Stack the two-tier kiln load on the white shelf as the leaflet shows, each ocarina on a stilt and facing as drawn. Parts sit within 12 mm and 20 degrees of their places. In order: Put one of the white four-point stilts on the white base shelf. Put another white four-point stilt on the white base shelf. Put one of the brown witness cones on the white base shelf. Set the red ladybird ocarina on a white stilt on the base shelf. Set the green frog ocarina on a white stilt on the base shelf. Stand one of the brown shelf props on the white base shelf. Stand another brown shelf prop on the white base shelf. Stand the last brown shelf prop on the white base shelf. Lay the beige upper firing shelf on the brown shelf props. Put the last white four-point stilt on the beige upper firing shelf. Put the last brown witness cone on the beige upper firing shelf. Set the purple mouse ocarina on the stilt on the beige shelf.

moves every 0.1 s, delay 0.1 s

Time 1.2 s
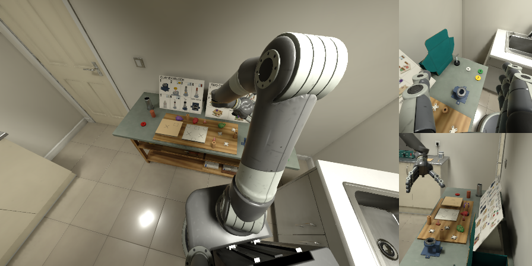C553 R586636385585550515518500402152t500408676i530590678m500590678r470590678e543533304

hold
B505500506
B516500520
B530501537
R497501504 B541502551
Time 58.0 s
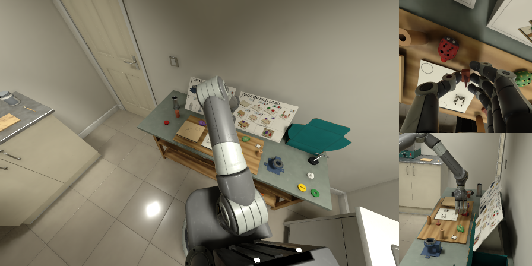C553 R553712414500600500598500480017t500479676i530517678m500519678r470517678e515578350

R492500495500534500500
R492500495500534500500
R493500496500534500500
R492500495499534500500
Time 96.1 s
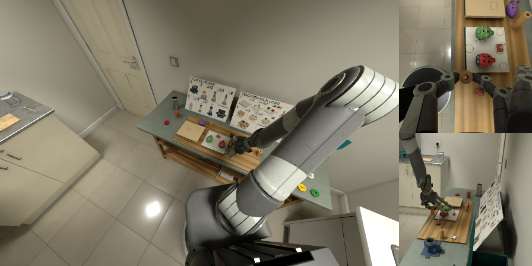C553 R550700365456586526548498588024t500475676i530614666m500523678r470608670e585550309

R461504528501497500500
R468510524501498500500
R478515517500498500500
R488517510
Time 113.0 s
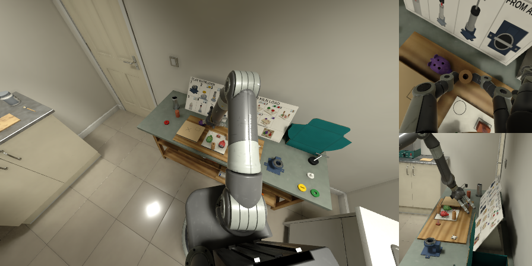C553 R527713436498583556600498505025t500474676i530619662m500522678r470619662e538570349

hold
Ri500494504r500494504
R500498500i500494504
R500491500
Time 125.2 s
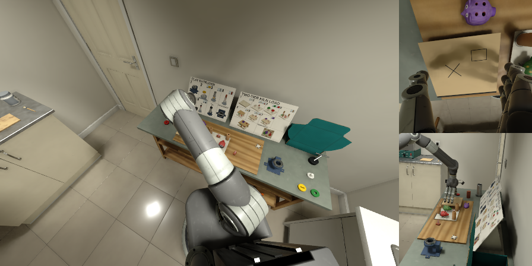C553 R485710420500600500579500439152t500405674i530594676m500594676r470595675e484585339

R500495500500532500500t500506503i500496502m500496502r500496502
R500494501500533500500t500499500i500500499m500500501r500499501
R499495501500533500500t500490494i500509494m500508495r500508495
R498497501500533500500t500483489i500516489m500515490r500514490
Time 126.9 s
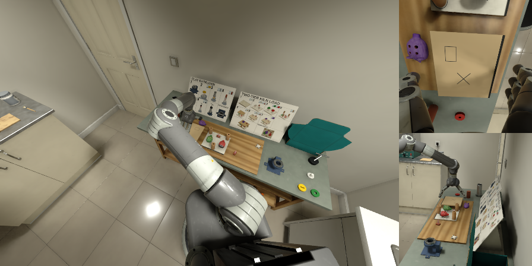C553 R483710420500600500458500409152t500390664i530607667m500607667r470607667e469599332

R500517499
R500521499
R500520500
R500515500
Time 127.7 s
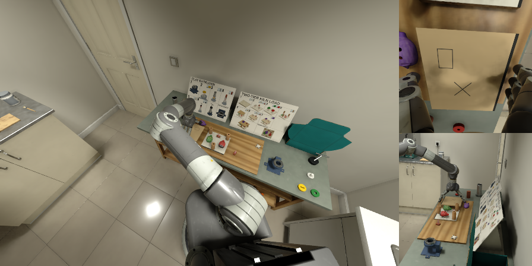C553 R483721420500600500458500409152t500390665i530607667m500607667r470607667e469606334

Rt500505504i500497503m500496504r500498503
Rt500513509i500489508m500488508r500490508
Rt500513509i500488508m500487509r500489508
Rt500514508i500487508m500485507r500486508
Rt500506503i500499501m500499501r500497501
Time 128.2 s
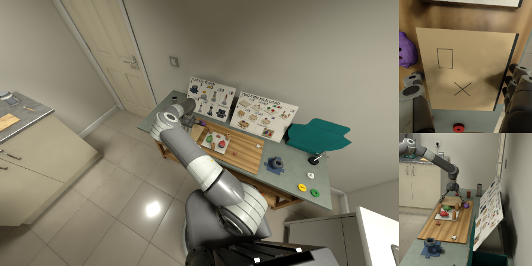C553 R483721420500600500458500409152t500399671i530599673m500598674r470600673e469606334

Rt500508503i500498500m500497501r500497501
Rt500517507i500493502m500492503r500493502
Rt500527509i500486505m500484505r500486505
Rt500526509
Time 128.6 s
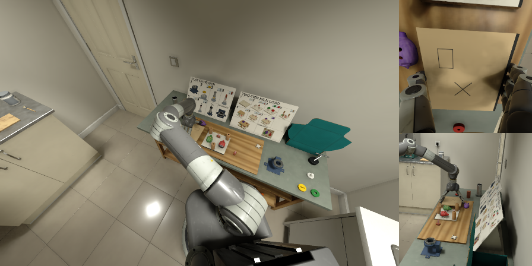C553 R483721420500600500458500409152t500404673i530595675m500595675r470595675e469606334

R500499500m500486505r500488505
R500498500
R500496500
R500494500
R500493500
R500493500
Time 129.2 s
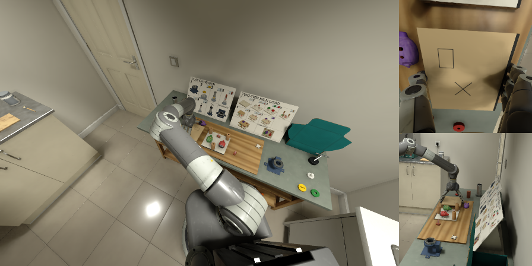C553 R483720420500600500458500409152t500404674i530595675m500595675r470595675e469605334

R501494500
R501494500
hold
hold
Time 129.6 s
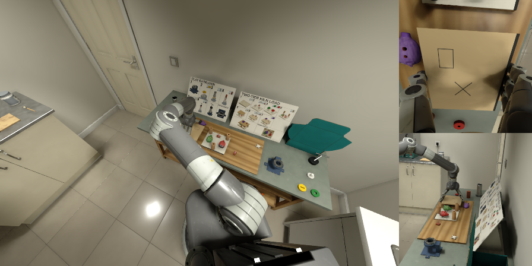C553 R483718420500600500458500409152t500404674i530595675m500595675r470595675e469604333

Rt500524508i500487505m500485506r500486505
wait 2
R503488498
R507478496
R514468493
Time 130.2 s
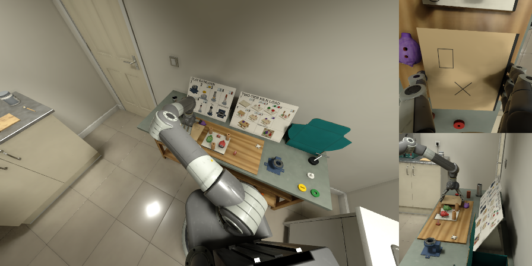C553 R484717420500600500458500409152t500404674i530595675m500595675r470595675e469603333

R521463489
R531466485
R540473481
R545484478
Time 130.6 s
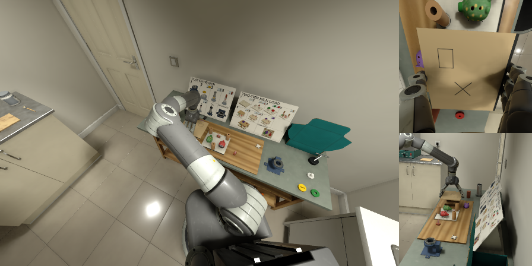C553 R493702416500600501458500409152t500404674i530595675m500595675r470595675e470590329

R547493477
R549498477
R548498478
R546498478
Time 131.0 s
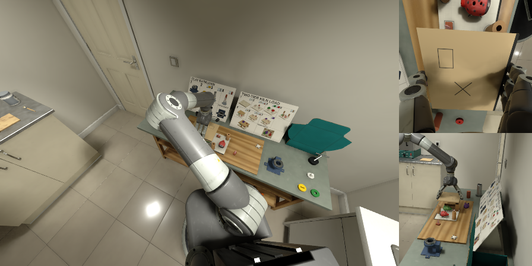C553 R514699406499600500458500409152t500404674i530595675m500595675r470595675e476580329

R543499479
R534503484t500523508m500484506
R523507488
R511507494
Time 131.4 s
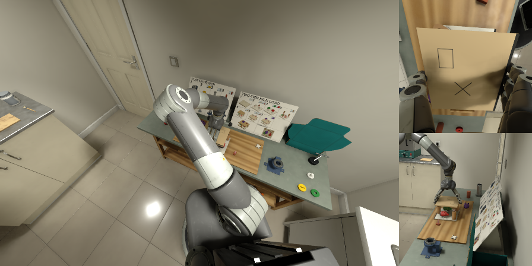C553 R532700397499600500458500409152t500404674i530595675m500595675r470595675e483575332

R504505497
R501502499
R501500500500501499500
R500498500
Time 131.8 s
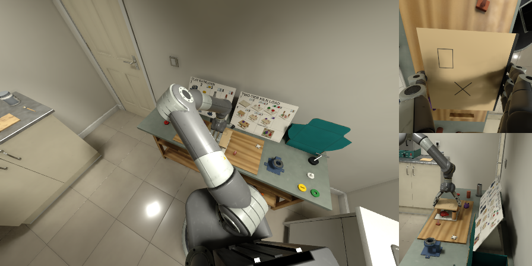C553 R536703395500600500458500409152t500404673i530595675m500595675r470594675e484576334

hold
hold
hold
R500503500
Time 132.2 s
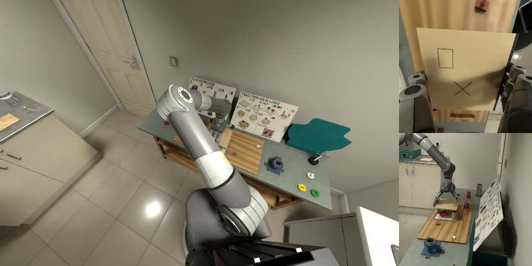C553 R535703395500600500457500410152t500404673i530595675m500595675r470594675e483577333

R500507500
R500508500
R500506500
R501504499
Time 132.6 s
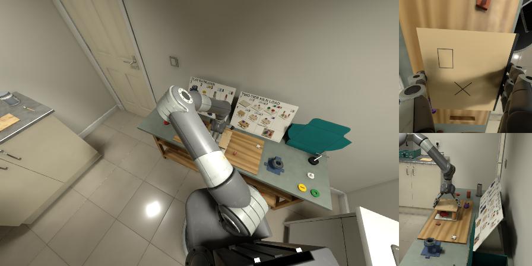C553 R535706395500600500457500410152t500404673i530595675m500595675r470594675e483579334

R501505499t500517507i500491504m500488505r500490504
R500503500t500505503i500497502m500496502r500497502
Rt500499500i500501500m500501500r500501500
Rt500499499i500502499m500502499r500502499
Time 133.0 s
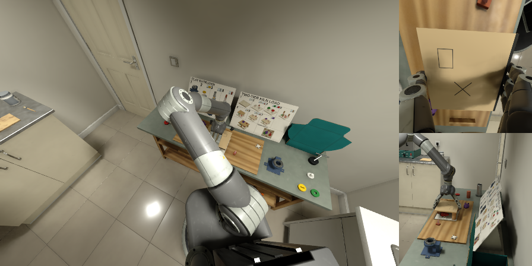C553 R536708396500600500457500410152t500401673i530596675m500596675r470596675e483580336

Rt500498498i500503497m500503497r500503497
Rt500497497i500504497m500504497r500504497
Rt500490493i500509493m500508494r500509493
Rt500491495i500507496m500507496r500507496
Rt500494496
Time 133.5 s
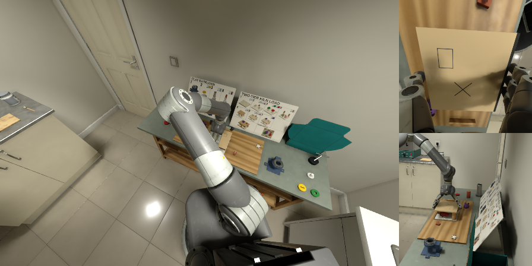C553 R536708396500600500457500410152t500398670i530601671m500601672r470601671e483580336

Rt500498499m500502499
R500498500
R500489500
R500481499
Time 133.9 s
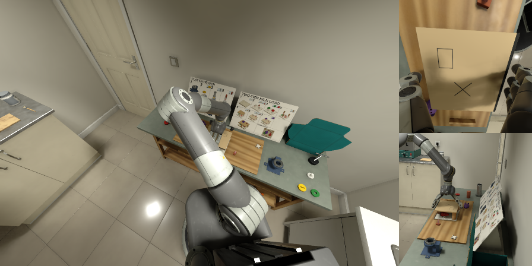C553 R536708396500600500457500410152t500392666i530606669m500605669r470605669e483580335

R500479499
R500481500
R500489500
hold
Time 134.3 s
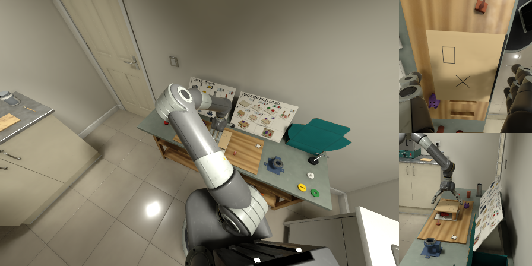C553 R535699395500600500457500410152t500392666i530606669m500605669r470605669e483575332

hold
hold
Rt500501500i500501499m500499500r500501499
Rt500504503i500506497m500496503r500506497
Rt500509506i500511494m500491506r500513493
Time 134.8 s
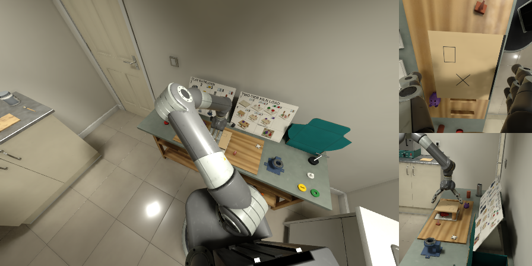C553 R535698395500600500457500410152t500393667i530606668m500605669r470606668e483574332

Rt500513508i500513493m500488508r500516491
Rt500512507m500489507r500510494
Rt500508505i500505496r500506496
Ri500505496m500496502r500503497
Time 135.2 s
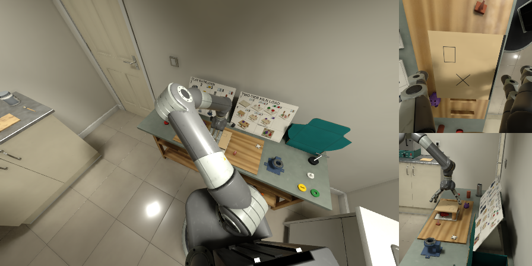C553 R535698395500600500457500410152t500404674i530620661m500593677r470622659e483574332

Ri500505496
hold
R504500500t500509500m500491500
R510500499t500513500m500488500
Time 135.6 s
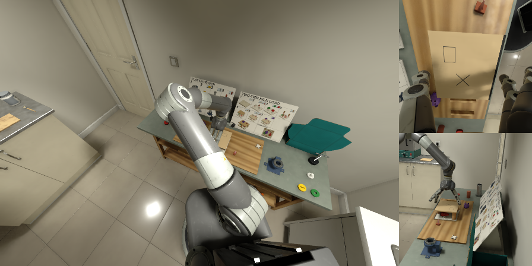C553 R536698395500600500457500410152t500407676i530625657m500590678r470624657e483574332

R517500498500502501500m500489500
R524500497500503501500t500509499m500489499
R530500496500503500500t500508500m500489500
R535500496499503500500t500507500m500489500
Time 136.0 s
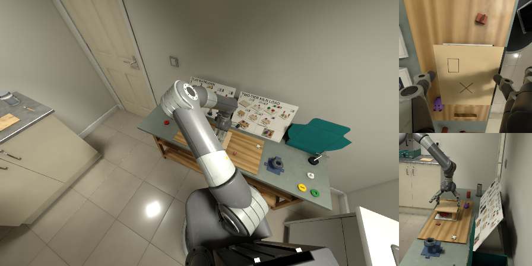C553 R544698394500600500455500411129t500421676i530625657m500574678r470625657e487574335

R538500495499504500500t500507500m500488500
R539500495500504500500t500507500m500489500
R539499495500504500500t500507500m500489500
R539499495500504500500t500508500m500488500
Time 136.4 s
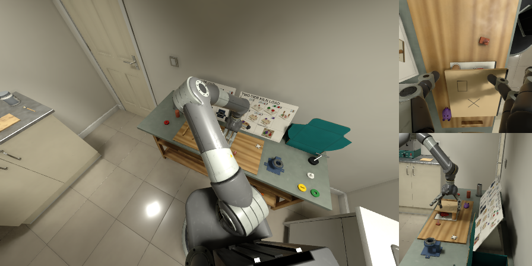C553 R561698392499600499450499414107t500429676i530625657m500560678r470625657e496574341

R539500496500504500500t500509500m500488500
R538500496500504500500t500509500m500488495
R538500495500504500500t500509500m500488489
R539500495500504500500t500509500m500487483
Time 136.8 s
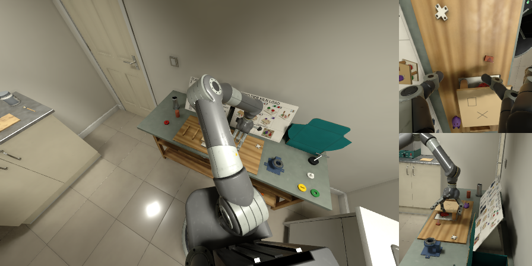C553 R578698390499600499445498417083t500438676i530625657m500545676r470625657e508576346

R539501495499503500500t500510499m500493489
R539504495499504500500t500510499m500497492
R538508495500504500500t500511493m500499497
R536512496500504500500t500512488
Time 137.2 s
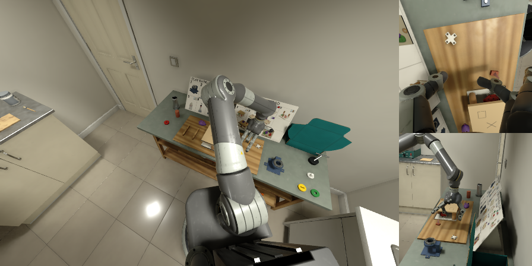C553 R596700388498600498440497420062t500449676i530625657m500534661r470625657e520579352

R534516496500504500500t500512484
R531519496500504500500t500510492i500499501m500496499r500499501
R526520497500503499500t500507502i500495505m500489496r500496504
R520518497500502499500t500498503i500500501m500500501r500501500
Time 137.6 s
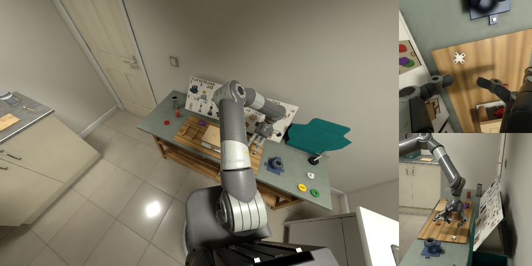C553 R611707386497600497435496424045t500464661i530625657m500532659r470624657e533586357

R514514498501502500500t500499495i500501499m500504501r500501499
R510510499501502500500t500499495m500506502
R506506499t500500495
Ri500503497
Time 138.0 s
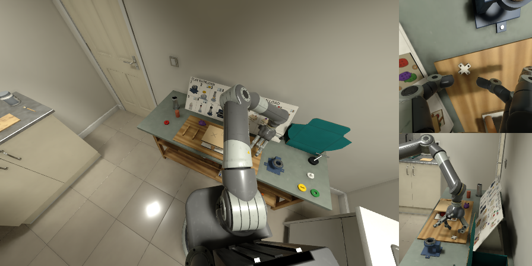C553 R617713386497600497433496426045t500464659i530622659m500533660r470624657e539592359

hold
hold
hold
hold
R501510499t500504500i500503497m500495500
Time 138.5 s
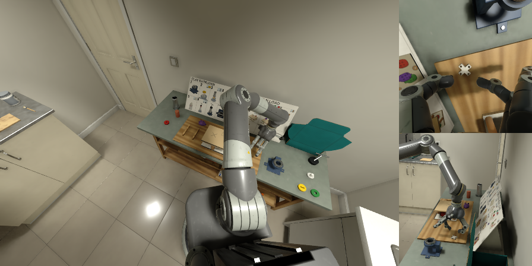C553 R617713386497600498433497426045t500464658i530622659m500533660r470625657e539592359

R501520499
R501524499t500503500
R500523500t500502500i500502498m500499500r500499501
R499518499t500502500i500501499m500499500r500496504
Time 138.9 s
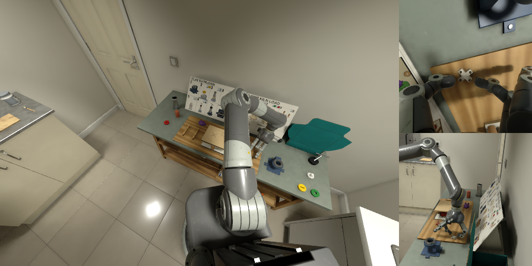C553 R617722386497600497433496426038t500467658i530622660m500529660r470625657e541597360

R500511500t500501500i500503497m500499500r500500501
R500505500i500502498m500498500r500497503
Rt500501500i500505496m500500501r500502498
Rt500501500m500501500
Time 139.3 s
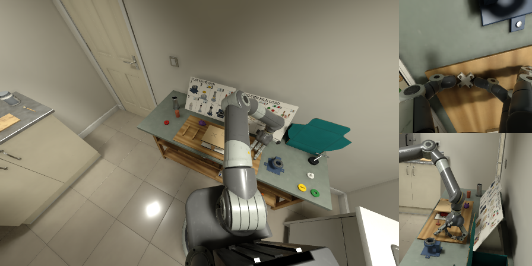C553 R617726386498600498433497426035t500469658i530620661m500527660r470622659e542601361

Rt500504500m500496500r500503497
Rt500505500m500495500
Rt500505500
Rt500504500i500502498m500495500
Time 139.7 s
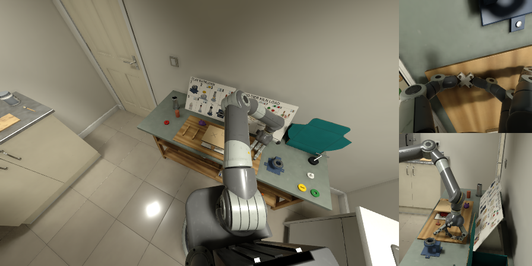C553 R617726386498600498433497426029t500472658i530623659m500524660r470621660e542600361

Rt500503500m500495500
Rt500503500m500495500
Rt500499500m500499500
Rt500499499i500500499m500499498r500501499
Ri500499501r500500499
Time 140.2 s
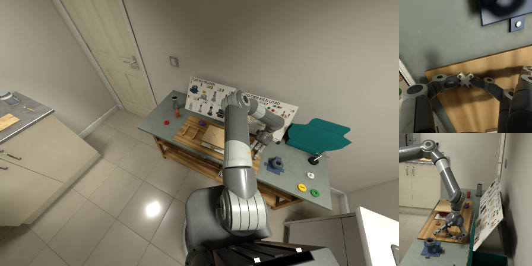C553 R617726386498600498433497426024t500474658i530622660m500521661r470621660e542600361

Rt500502499m500497499r500499500
Rt500502500i500501499
hold
hold
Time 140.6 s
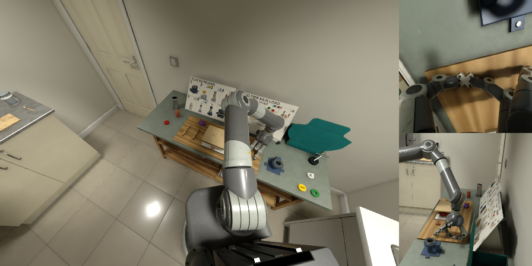C553 R617726386498600498433497426023t500474657i530620661m500520660r470615665e542600361

Ri500498501r500504497
R500499500i500497502
R500492500i500496503
R500483500
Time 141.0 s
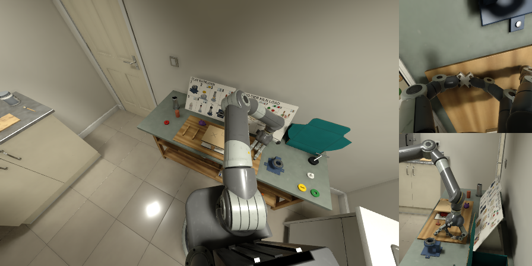C553 R617726385497600498433496426023t500474658i530618663m500520660r470618663e542600361

R500477499
R500477500
R500487500
hold
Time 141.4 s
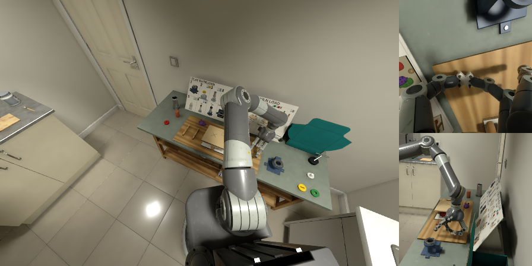C553 R617716386498600498433497426023t500474658i530616664m500520660r470619662e540594360

R500500500
hold
R499498500
R493493501500495500500
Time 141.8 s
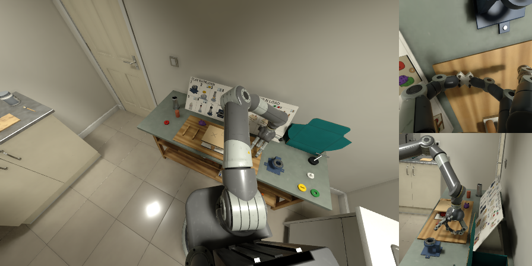C553 R617716385498600498433497426023t500474658i530616664m500520660r470619662e540594359

R486486502500488500500
R477477504500482500500
R469472506500477500500
R462472506500473500500
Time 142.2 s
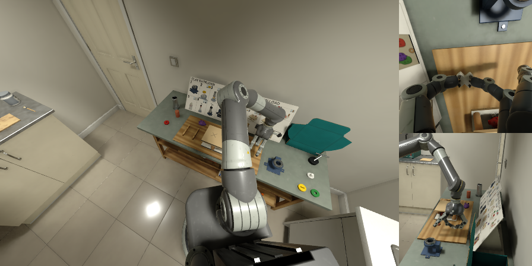C553 R609708387498600498450497413023t500474658i530616664m500520660r470619662e535587357

R457475506500471500500
R453481508500471500500
R450489509500471500500
R449495508500471500500
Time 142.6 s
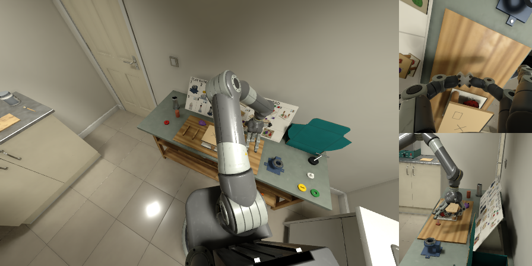C553 R590699390500600498493498400023t500474658i530616664m500520660r470619662e524573349

R449498508500471500500
R450500508499471500500
R449500508499471500500
R448500509499471500500
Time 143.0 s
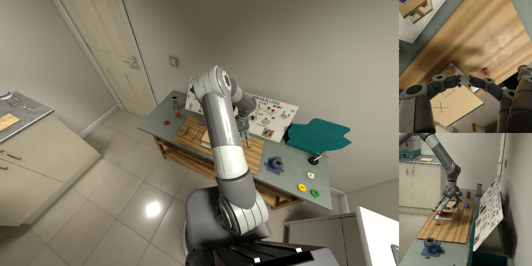C553 R567698393501600498538498408023t500474658i530616664m500520660r470619662e513566342

R449500509500471500500
R449500509500471500500
R450500508499472501500
R456504507499475500500
